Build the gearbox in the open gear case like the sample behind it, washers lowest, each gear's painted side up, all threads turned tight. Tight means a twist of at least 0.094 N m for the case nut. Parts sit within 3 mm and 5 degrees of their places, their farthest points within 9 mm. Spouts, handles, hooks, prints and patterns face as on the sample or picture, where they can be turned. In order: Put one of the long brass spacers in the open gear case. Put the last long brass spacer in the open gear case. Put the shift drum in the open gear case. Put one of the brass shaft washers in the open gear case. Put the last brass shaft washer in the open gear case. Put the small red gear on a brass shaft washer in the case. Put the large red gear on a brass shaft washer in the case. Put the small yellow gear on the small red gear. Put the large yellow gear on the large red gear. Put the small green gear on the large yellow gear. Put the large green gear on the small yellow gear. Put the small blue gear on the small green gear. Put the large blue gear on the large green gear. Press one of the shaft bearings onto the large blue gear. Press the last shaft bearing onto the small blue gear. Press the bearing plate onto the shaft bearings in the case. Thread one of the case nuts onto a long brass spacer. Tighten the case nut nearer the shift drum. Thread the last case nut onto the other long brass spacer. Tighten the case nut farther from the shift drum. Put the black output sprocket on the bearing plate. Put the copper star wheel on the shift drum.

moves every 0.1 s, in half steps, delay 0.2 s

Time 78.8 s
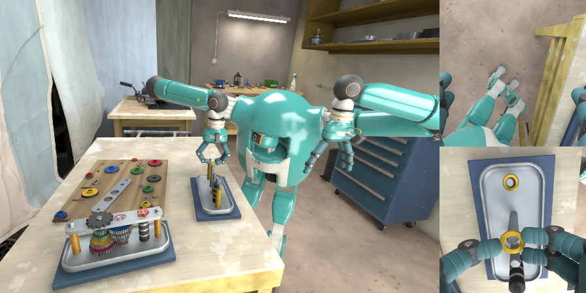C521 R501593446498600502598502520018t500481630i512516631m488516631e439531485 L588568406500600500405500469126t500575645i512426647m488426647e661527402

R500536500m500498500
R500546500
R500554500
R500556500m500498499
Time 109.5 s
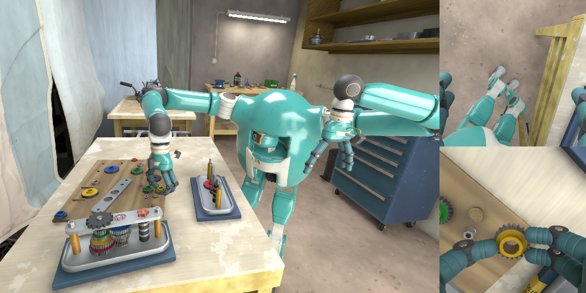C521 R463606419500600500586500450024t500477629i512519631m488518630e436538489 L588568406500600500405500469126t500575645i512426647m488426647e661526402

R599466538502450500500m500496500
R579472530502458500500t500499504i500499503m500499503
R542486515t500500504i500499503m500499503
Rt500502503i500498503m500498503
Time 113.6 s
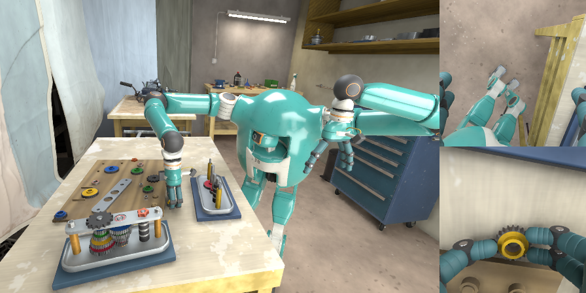C521 R467623422500600500541500409027t500475630i512519631m488520631e436546488 L588568406500600500405500469126t500575645i512426647m488426647e661526402

Rt500508497i500496497m500496497
Rt500506498i500496498m500496498
R500492500t500507498i500494498m500494498
R502480502500498500500
R510462504500488500500t500508496i500493497m500493497
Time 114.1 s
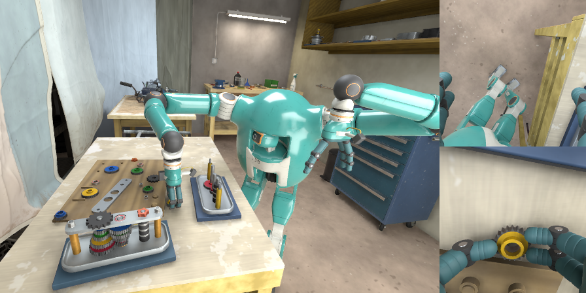C521 R467623422500600500541500409026t500476629i512519630m488520631e436546488 L588568406500600500405500469126t500575645i512426647m488426647e661526402

R524446509500476500500t500509496e502468502
R542438515500458500500i500492497m500492497
R560436521502440502500t500510495m500492496
R571440526502430502500m500491496
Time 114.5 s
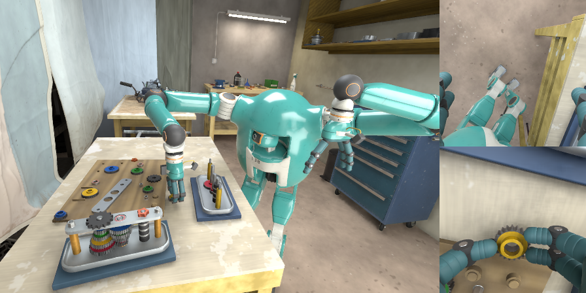C521 R470614423500600499552499415026t500476630i512519631m488520631e436541488 L588568406500600500405500469126t500575645i512426647m488426647e661526402

R575444526500426500500t500511495i500491496
R575448526500424500500
R575448528502424500500
R571456526502428500500e519480468
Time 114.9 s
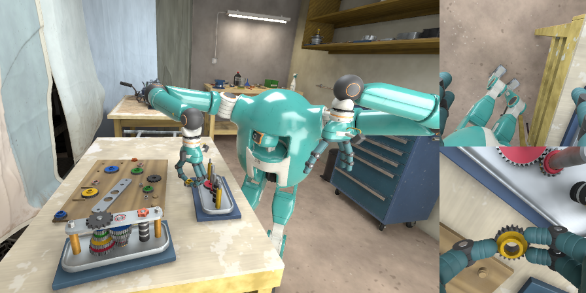C521 R486601428500600500588500452026t500476630i512519631m488520631e438536485 L588568406500600500405500469126t500575645i512426647m488426647e661526402

R565466524500434500500e519482470
R550486519500450500500e515490476
R532502511500468500500
R516512504502484500500
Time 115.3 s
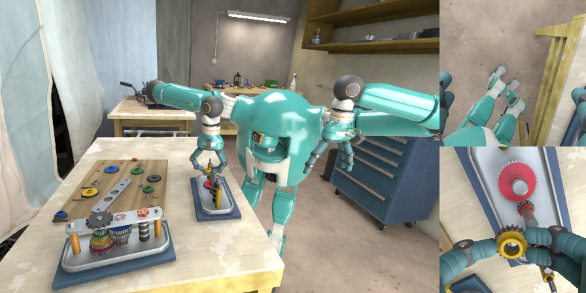C521 R500593433500600500600500502026t500476630i512519631m488520631e442533479 L588569406500600500405500469126t500575645i512426647m488426647e661526402

hold
hold
hold
R500502502500502502500
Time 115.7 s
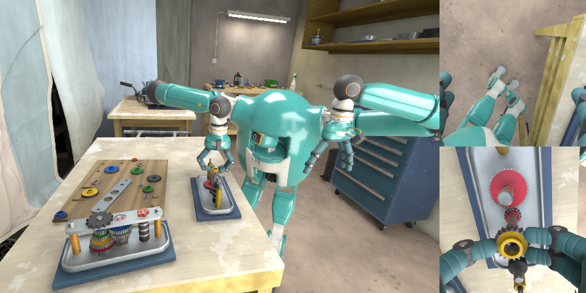C521 R503594434500600500599500512026t500476630i512519631m488520631e443534477 L588568406500600500405500469126t500575645i512426647m488426647e661526402

R500504504500500504500
R500508502
R500512500500500502500
R500518500
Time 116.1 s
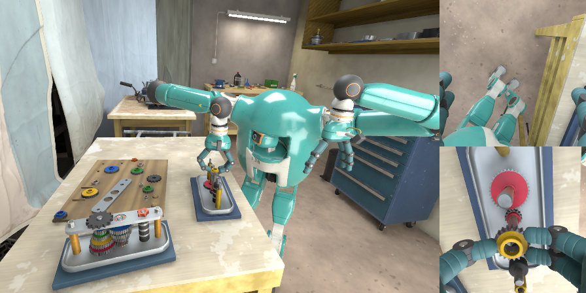C521 R503595435498600500599502512026t500476630i512519631m488520631e443534477 L588568406500600500405500469126t500575645i512426647m488426647e661526402

R500526500
R500538500
R500546500
R500546498
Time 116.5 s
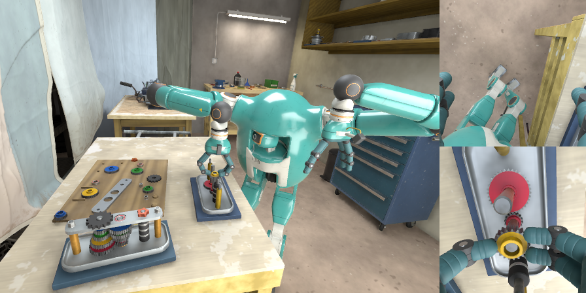C521 R503602435497600500599503512026t500476630i512518631m488520631e443537476 L588568406500600500405500469126t500575645i512426647m488426647e661526402

R500542500
R500532500
R500522500
hold
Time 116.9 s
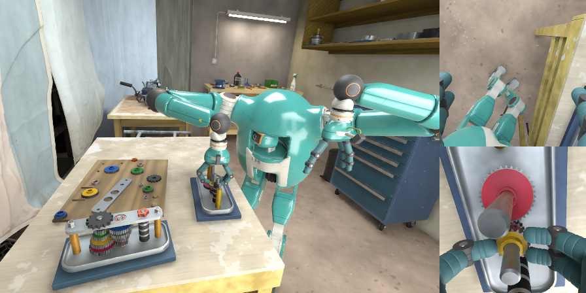C521 R503610435497600500599503512026t500476630i512518631m488520631e442542475 L588568406500600500405500469126t500575645i512426647m488426647e661526402

hold
R500502500
Rt500512493i500492497
hold
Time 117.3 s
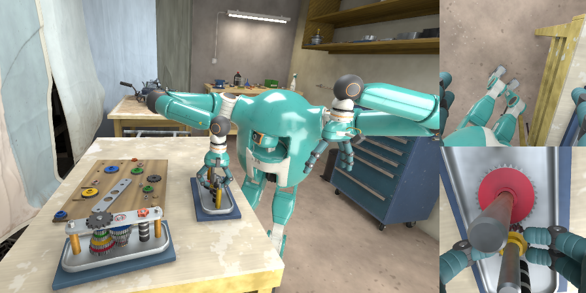C521 R503611435497600500599503512026t500476630i512518631m488520631e442543475 L588568406500600500405500469126t500575645i512426647m488426647e661526402

Rt500509495i500494497m500493497
Rt500503499i500498499m500497499
Rt500499500i500501500m500501500
Rt500497500i500502500m500502500
Rt500496500i500504500m500504500
Rt500495500i500505500m500505500
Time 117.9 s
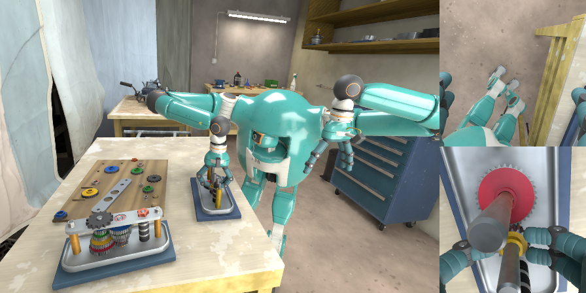C521 R503611435497600500599503512027t500475630i512519631m488521631e442543475 L588568406500600500405500469126t500575645i512426647m488426647e661526402

Rt500499500i500505500m500503500
hold
R500498500t500502500
R500486500
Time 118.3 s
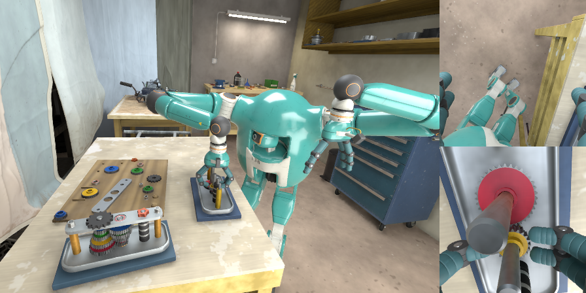C521 R503611435497600500599503512035t500472630i512524631m488525631e442543475 L588568406500600500405500469126t500575645i512426647m488426647e661526402

R498468500
R498446500500500498500
R500432500e498460512
R500428500500500498500e502458510
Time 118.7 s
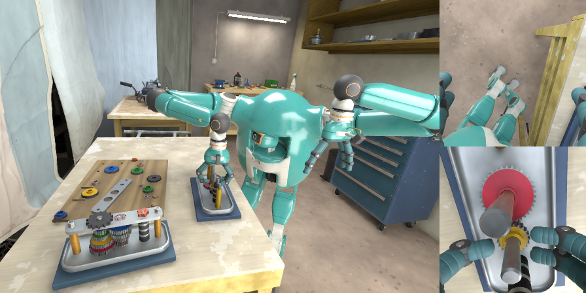C521 R503605435498600500599502512034t500474630i512525631m488525631e442539476 L588568406500600500405500469126t500575645i512426647m488426647e661526402

R500430500500500498500e502460510
R500444500500500498500
R500462500500500498500
R500480500
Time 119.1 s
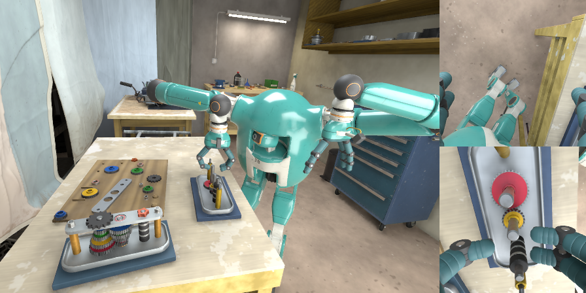C521 R503590435499600500599501512034t500474630i512525631m488525631e442531478 L588568406500600500405500469126t500575645i512426647m488426647e661526402

hold
hold
hold
R480506498t500505500i500494500m500494500
R456512497
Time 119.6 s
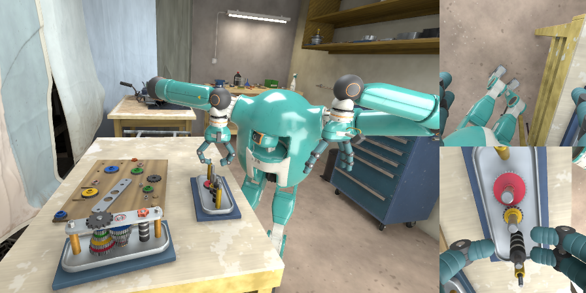C521 R503588435500600500599500512034t500474630i512525631m488525631e443530479 L588568406500600500405500469126t500575645i512426647m488426647e661526402

R430516494500498500500t500505500
R412520492t500499499i500499499m500499499
R400524492500498500500t500501498i500497498m500497498
R392526492500498500500t500501500i500499500m500499500
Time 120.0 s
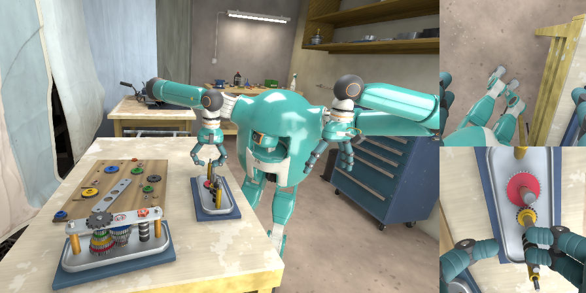C521 R490591434500600500599500513024t500478630i512520631m488519631e438533488 L588568406500600500405500469126t500575645i512426647m488426647e661526402

R390526491t500501500i500498500m500498500
R390526491500498502500t500504499i500497499m500497499e487504548
R388526491t500501500i500501500m500501500e491502538
R390526491500498502500e491508532
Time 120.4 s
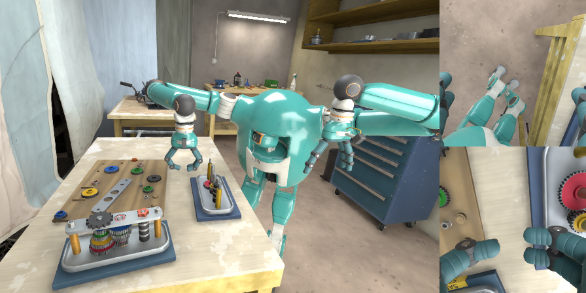C521 R469596433501600500599499514021t500479629i512518630m488518630e434535500 L588568406500600500405500469126t500575645i512426647m488426647e661526402

R390528491500498500500i500502501e493512524
R390526491498496500500e496510514
R390526491e498510506
R390526491500498502500
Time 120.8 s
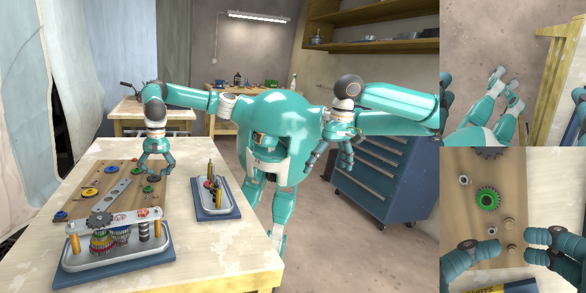C521 R445602431501600500599499515021t500480629i512519630m488518630e433537505 L588568406500600500405500469126t500575645i512426647m488426647e661526402

R390526489500498502500
R390526489
R390526491500498502500
R392526492
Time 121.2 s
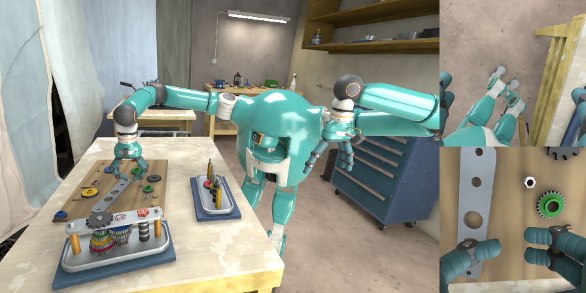C521 R422608429501600500599499517021t500480629i512519631m488519630e432541502 L588568406500600500405500469126t500575645i512426647m488426647e661526402

R402524492500498502500
R416520492498498502500
R438516495498498502500
R458510495
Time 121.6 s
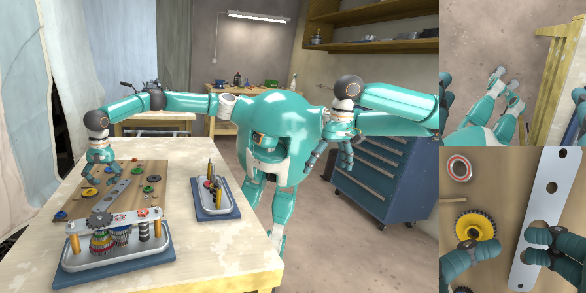C521 R398613428501600500598499519021t500480629i512519631m488519630e434547492 L588568406500600500405500469126t500575645i512426647m488426647e661526402

R478504497
hold
hold
hold
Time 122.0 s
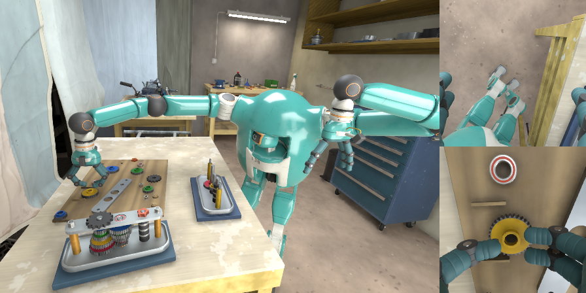C521 R392615428500600500598500519021t500480629i512519631m488519630e436549488 L588568406500600500405500469126t500575645i512426647m488426647e661526402

R500510494
R500520488
R500522490
R500518496
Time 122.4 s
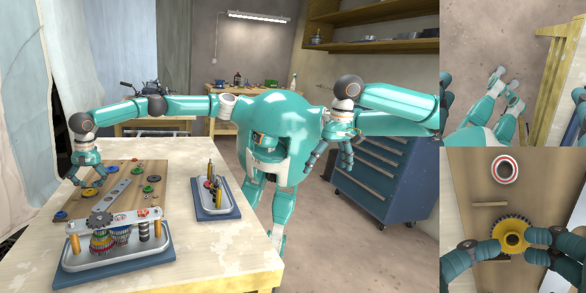C521 R392616427500600500598500519021t500480629i512519631m488519630e437551486 L588568406500600500405500469126t500575645i512426647m488426647e661526402

R500512498
R500508500
R500506500
hold
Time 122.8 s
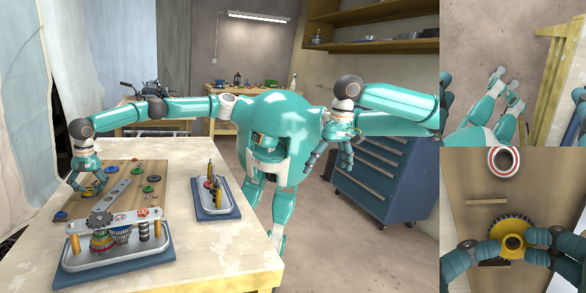C521 R392619426500600500598500519021t500480629i512519631m488519630e437552485 L588568406500600500405500469126t500575645i512426647m488426647e661526402

hold
hold
Rt500506500i500495500m500496500
hold
Rt500500501m500495500
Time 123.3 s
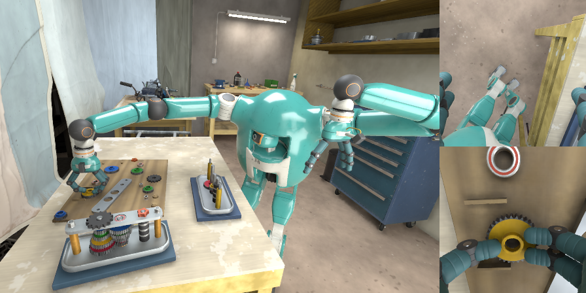C521 R392620426500600500598500519021t500480629i512518630m488519630e437552485 L588568406500600500405500469126t500575645i512426647m488426647e661526402

Rt500498500i500501500m500495500
Rm500495500
Rt500500499i500499500m500501500
Rt500505497i500496498m500498498
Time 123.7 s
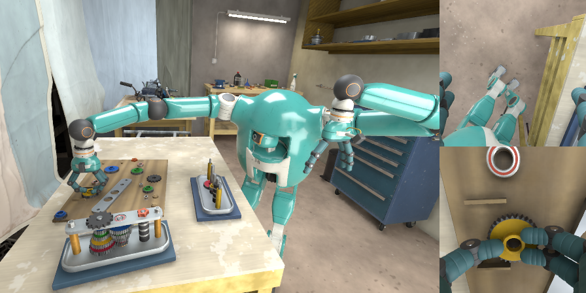C521 R392620426500600500598500519016t500482630i512516630m488513631e437552485 L588568406500600500405500469126t500575645i512426647m488426647e661526402

Rt500509495i500493497m500495497
R500494500t500509496i500493497m500494497
R502482500m500493497e498482498
R514464502i500492497
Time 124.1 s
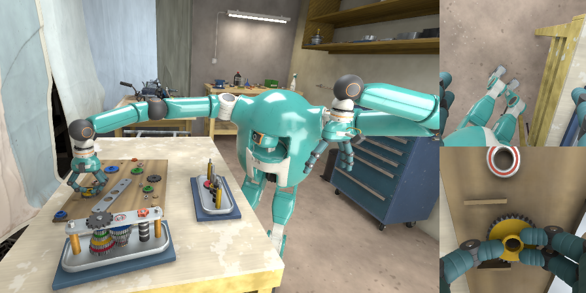C521 R392620426500600500598500519014t500483628i512515630m488513630e437552485 L588568406500600500405500469126t500575645i512426647m488426647e661526402

R532450507500500500500t500509496i500491496m500492496
R556450511t500510495i500490495m500491495
R582456514500502500500t500512493i500489494m500490494
R600466518
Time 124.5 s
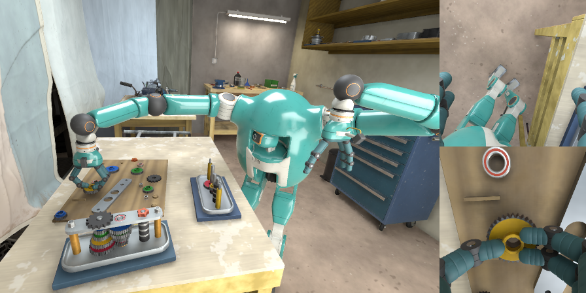C521 R397612427500600500598500519013t500483629i512515631m488513630e435545492 L588568406500600500405500469126t500575645i512426647m488426647e661526402

R606470520500502498500t500513493i500488494m500489494
R608474520500502498500
R608476520
R610474521500502498500e501474526
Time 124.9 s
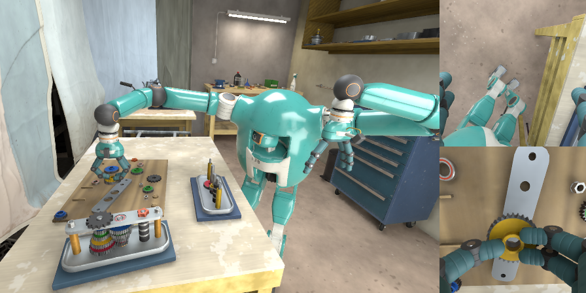C521 R417605431499600500598501518013t500484629i512515631m488513631e432539505 L588568406500600500405500469126t500575645i512426647m488426647e661526402

R610474521
R608474518500502498500
R608476518
R608476518500502498500
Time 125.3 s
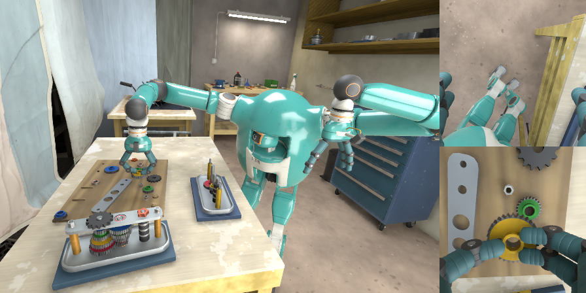C521 R443599435499600500599501516013t500484630i512515631m488513631e432535509 L588568406500600500405500469126t500575645i512426647m488426647e661526402

R608476520
R608474520502502498500
R608474520
R608476518500502498500e511484458
